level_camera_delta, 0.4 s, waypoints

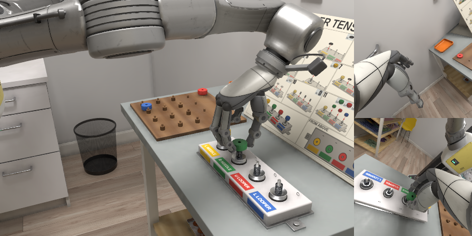R 110 334 616, 0 100 0, -98 0 -21, 24, tips 15 29 134, 26 69 135, 7 69 136, -11 43 71. L -97 135 1252, 0 100 0, -97 0 -24, 104, tips 9 10 133, 25 -112 135, 6 -113 135, -11 -113 131. Base. Camera 1222, -2 41 91, 100 4 0

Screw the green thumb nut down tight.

R501501499501596499482t501518495i499491498m499493496r500500495 L500500500500500500500 B500500500
